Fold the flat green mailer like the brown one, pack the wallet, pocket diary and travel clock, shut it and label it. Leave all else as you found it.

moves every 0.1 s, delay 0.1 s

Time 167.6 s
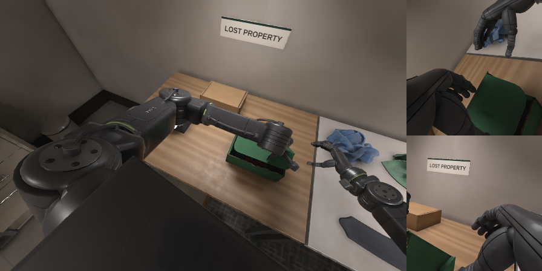C556 R604630319453573549526458587064t512501605i518578605m503578605r489578602l477579590e612586207 L566624315503600502421503439072t512503605i518419605m503419605r489418602l477418588e476581332 E535555

R495539542491469469500
R480542534495470469500
R468543525498472470500
R459541516501475472500
R462533508502481478500
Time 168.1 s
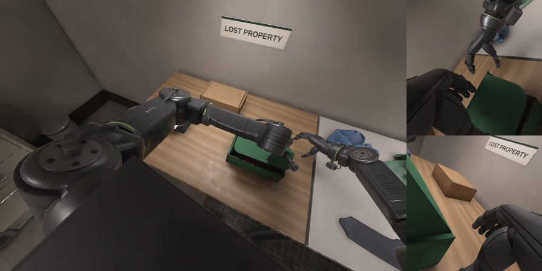C556 R603646334473593523471470591068t512499605i518579605m503579605r489580602l477581589e602587237 L566624315503600502421503439072t513503605i518419605m503419605r489418602l477418588e476581332 E535555

R474521503502488486500
hold
hold
Lt500500499
hold
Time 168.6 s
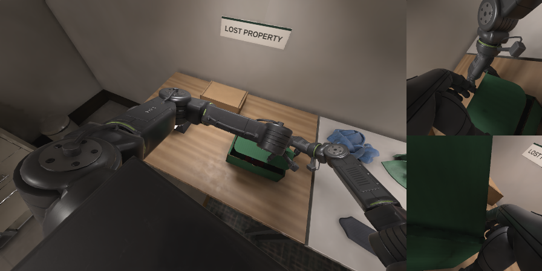C556 R594655336488597521450476583068t512499605i518579605m503579605r489580602l477581589e597590242 L566624315503600502421504439072t513503605i518419605m503419605r489418602l477418588e476581332 E535555

hold
hold
hold
R499499498 Lt500500501
hold
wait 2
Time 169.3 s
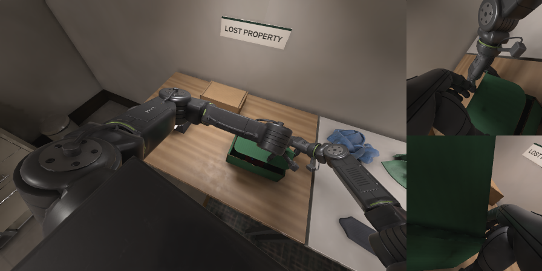C556 R594655336488597521450476583068t512499605i518579605m503579605r489580602l477581589e597590242 L566624315503600502421504439072t513503605i518418605m503419605r489418602l477418588e476581332 E535555

hold
R498498500500501500500 L499501500501500499500e500497501
R497498501 L499503502503501496500t500498500i500502500m500502500r500502500l499494497e497497502
R497499501500501500500 L500509508508501490500t500495500i500503500l499498499
R497499501500501500500 L500515512513501483500t500492501i500504501m500502500r500506500l500504502
L501520513516501479500t500491501i500505501m500503500r500503500l500507504
L502521511517501477500t499490501i500505500m500503500r500505500l501508504
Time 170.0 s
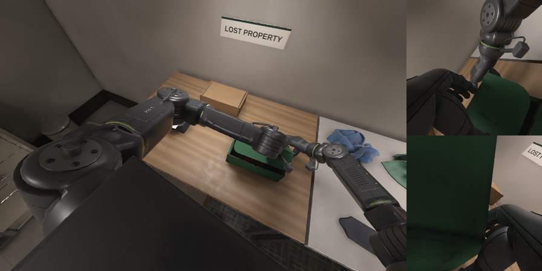C556 R594655337488597521451476584068t512499605i518579605m503579605r489580602l477581589e597590243 L566625317509599507421511440069t513502605i518421605m503420605r489420602l476415587e473582332 E535555

L503521507516501479500t499494500i500503500r500504500e483526488
L502521503515500481500t499494500i500502500l500504501e487525486
L501523499513500483500t500495500m500501500
L500524496511500485500
L498522494508501489500t500495500i500504500m500503500r500503500l500502500
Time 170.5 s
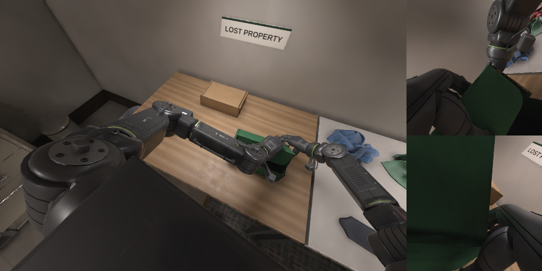C556 R594655337488597521452476584068t512499605i518580605m503579605r489580602l477581589e597590243 L568633321535590527428544446060t513496605i518425606m503423605r489426602l477425592e467593328 E535555

L497518493504501494500i500505500
L496515492499501502500l500502500
L495512490494500509500t500496500i500504500
L493511489489500515500t500499500i500502500r500499500
L491509487487500518500t499501500i500501500m500499500l500498500e509489508
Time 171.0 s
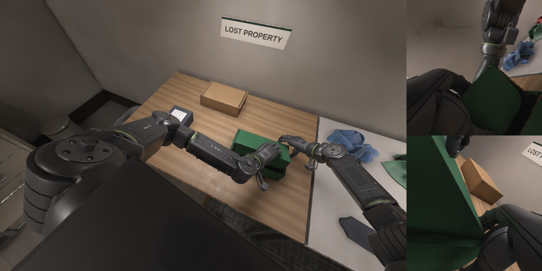C556 R594656337488597521452476584068t512499605i518580605m503579605r489580602l477581589e597590243 L567641319542585532432553449058t514495605i518423605m503426605r489429602l477428591e465598324 E535555

L492506490489500514500t499501500i500500501m500498500r500497500l500497500
Lt499502500i500500501m500498500r500497500
L497501496t500503500i500499500m500498500r500496500l500498500
Lt500504500i500499500m500498500r500496500l500497499
Ll500497499
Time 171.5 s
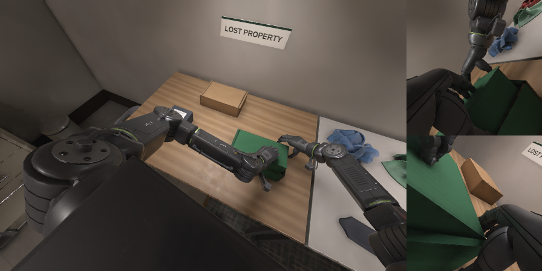C556 R593655337488597521452476584068t512499605i518580605m503579605r489580602l477581589e597590242 L565643315528594521425535444066t513498605i517418605m503420605r489425602l477424591e467595326 E535555

hold
L500501499500500501500i500502501m501500500
L499502498498500504500i500503501
L499503497495500507500
L499504496493500509500i501504501m500501500
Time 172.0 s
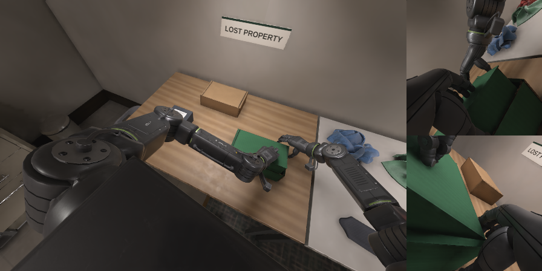C556 R594655337488597521452476584068t512499605i518580605m503579605r489580602l477581589e597590243 L564643315526595519424532443071t513501605i517416605m504418605r489423602l477422590e468595326 E535555

L499504496492501510500i501505501
L499505496493501509500m500502500
L498505496494500508500
L498506497495500507500i500504501
L499507498496500506500i500504501m500503501
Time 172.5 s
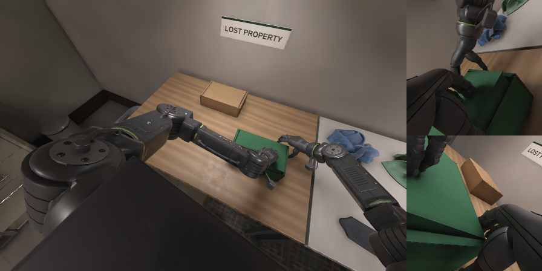C556 R593655337488597521452476584068t512499605i518580605m503579605r489580602l477581589e597590242 L564645313514598510421518441070t513501605i518418606m503418605r489423602l477422590e470593326 E535555

L499507498497500505500
L499507498
L499508498498500503500
L499508499498500502500
L499508499498500502500m501503500
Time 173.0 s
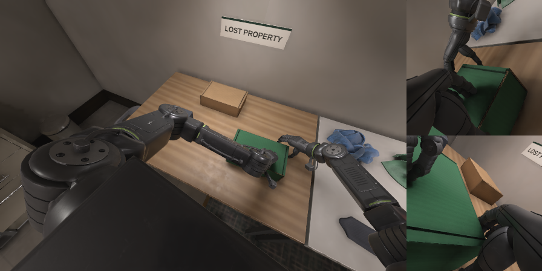C556 R594655337488597521452476584068t512499605i518580605m503579605r489580602l477581589e597590242 L563648313509599507420511441068t513501605i518421606m503418605r489423602l477422590e472593326 E535555

Li500499499m501504500
Li500498499
L499499500500500500500
Li500498500m501505501
hold
